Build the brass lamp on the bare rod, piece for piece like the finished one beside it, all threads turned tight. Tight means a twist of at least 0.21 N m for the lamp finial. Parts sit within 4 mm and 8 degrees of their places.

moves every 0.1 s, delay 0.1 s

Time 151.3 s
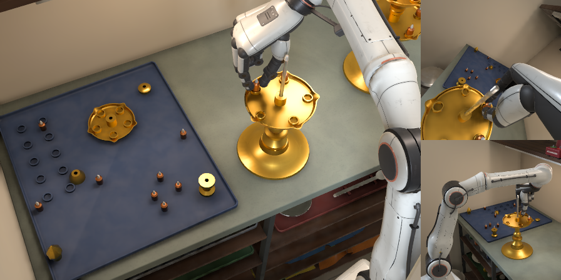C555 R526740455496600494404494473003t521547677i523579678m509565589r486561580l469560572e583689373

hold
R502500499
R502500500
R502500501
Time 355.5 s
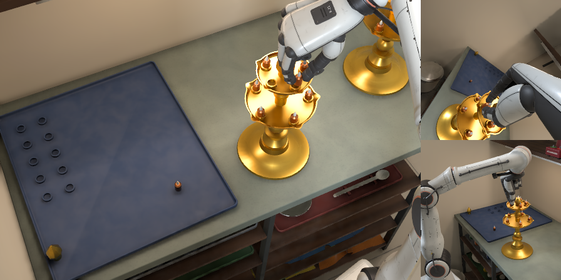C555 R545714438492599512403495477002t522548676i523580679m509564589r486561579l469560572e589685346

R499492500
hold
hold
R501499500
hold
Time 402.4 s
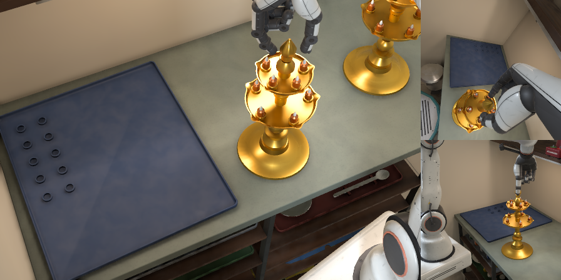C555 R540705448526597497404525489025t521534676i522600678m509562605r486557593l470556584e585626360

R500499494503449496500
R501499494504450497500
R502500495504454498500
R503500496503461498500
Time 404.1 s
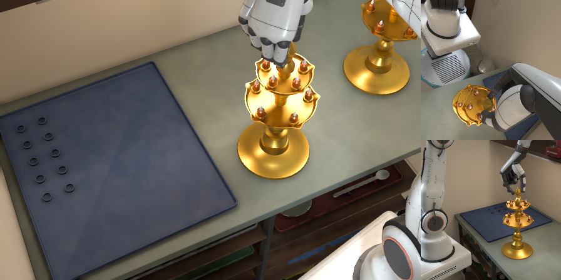C555 R540705447517594529455534417016t522540676i521593678m509562605r486557593l470556584e581627364

Rt500503500i500495500
Rt500503500i500500499
R501500500t500499500i500497499
Rt500503499i500493498m500500499r500500499
Rt500507498i501489498m500500495r500500496l501501497
R501499500500504500500t501509498i502488498l501501496
R500499501501517500500m500500495r500500496
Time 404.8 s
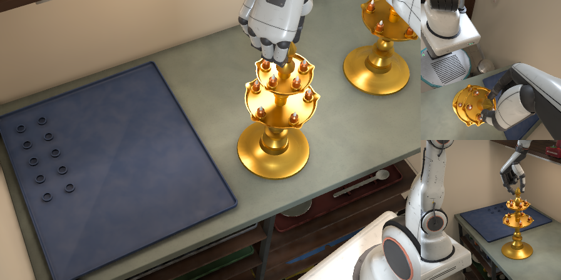C555 R540705447517594529453534418013t521542676i522591678m509562601r486557590l470556581e581627364

R499499502501530500500m500500496r500500496l501501497
R499500503500540500500i501490497m500500496r500500496l501501497
R499500503501545501500m500500496r500501496l500501497
R500499504501546501500t502509498m500500496r500501496l500500497
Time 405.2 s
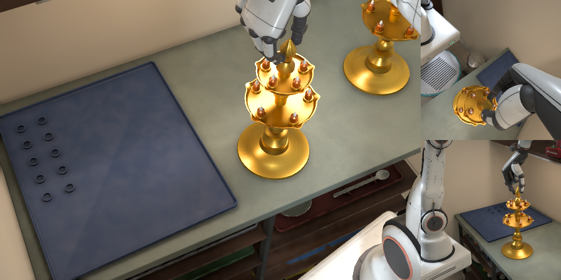C555 R539705447531594515418534455013t521542676i522590678m509562596r486557586l470558578e583626362

R501499504501546501500m500500496r499501496l500501497
R502499504502544501500m500500496r499501496l500501497
R503499503502543501500m500501496l500501497
R503499503502543501500
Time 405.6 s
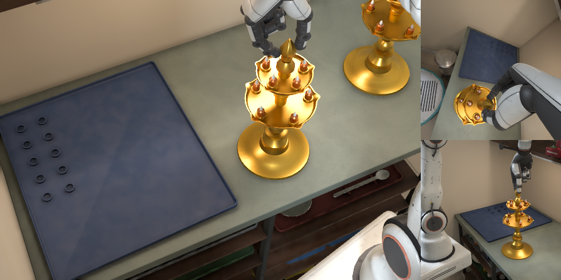C555 R539705448534594492408535517013t521543676i522591678m509563591r486558581l469559574e586625356

R503500503501542500500t503507498m500501498r500502499
R504500503501542500500
R504500502502541500500
R505500501502541500500r499502499
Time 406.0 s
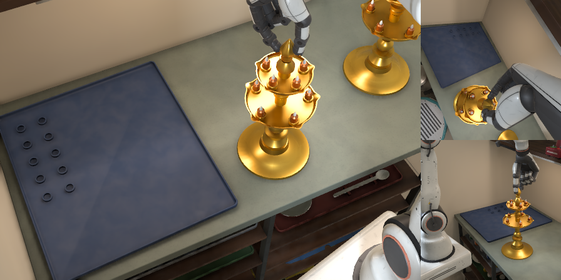C555 R540705449522594474437535569013t522543676i522591678m509564589r486560580l469559573e588625350

R505499500501541500500
R505500500500541499500
R505500499500542499500
R505500498500542499500
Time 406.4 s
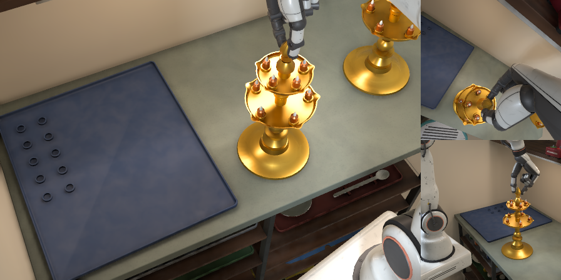C555 R540705449502594466490534593013t522543676i522591678m509564589r485561580l469559572e589625346

R505500498500543499500
R505500497500545499500
R504500496499547499500
R504500496499550499500
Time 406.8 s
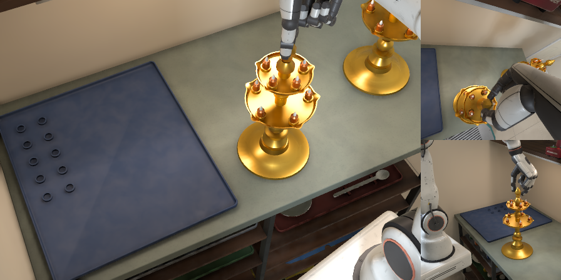C555 R541705449483594471544534583013t523543676i522591678m509564589r485561580l469559572e589625346

R503500495499553499500
R503500494499553500500
R502500494498555500500t500507498
R500500494498556500500
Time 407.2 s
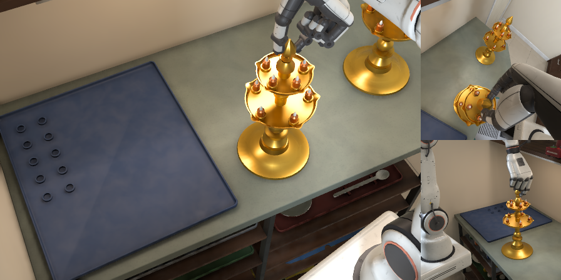C555 R541705448466594493590535526013t523543676i522591678m509564589r485561580l469559572e586625352

R499500494498555500500
R498500494498555500500
R497500495498556500500
R497500496499554501500
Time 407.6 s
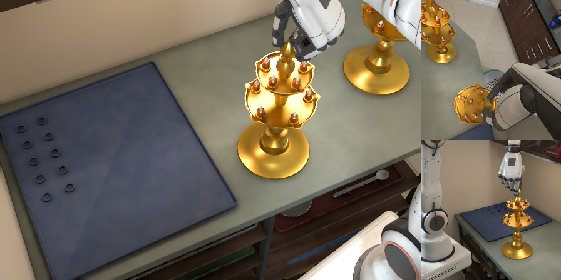C555 R541705448474594523573534441013t521543676i522591678m509564589r485561580l469559572e582626359

R496500496499552501500
R496500497499546501500
R497500499499537502500
R499500499499521502500
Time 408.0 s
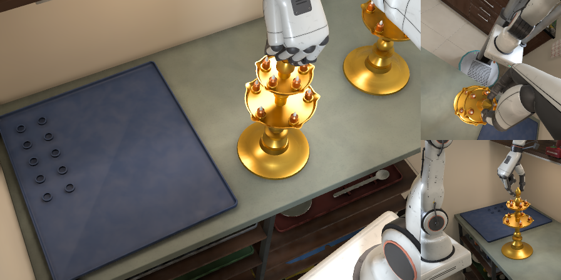C555 R541705447493594533524534409013t522543676i522591678m509564589r485561580l469559572e580627364

R500500500500506501500
hold
hold
Rt501506499i500493498
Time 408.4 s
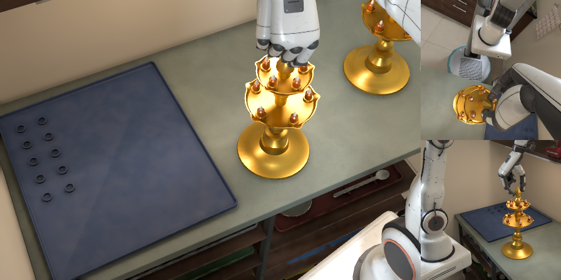C555 R540705447496594534513534407013t521542676i522590678m509564589r485561580l469559572e580627364

Rt500502500i500497500
Rt500499500i500501500l500500501
Rt500499500l500500501
R500500500t500498500i500502500l501500500
Rt500498500i500502500l501500500
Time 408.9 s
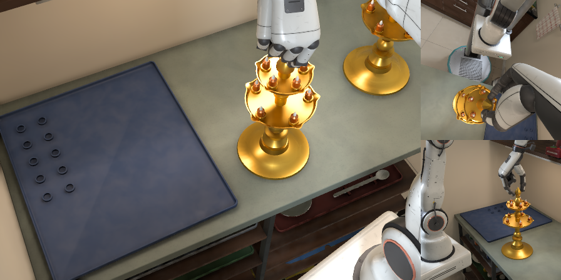C555 R540705447496594534513534407018t521540676i522594678m509564589r485561580l469559573e580627364

Rt500498500
Rt500499500
R501499500500498500500t500498500i500503500m500499506r501497504l500499502
R503499500500485500500t500497501i500504500m500499508r500498504l500500505
R504500500500470500500t500496501m500499507r500497509l501498505
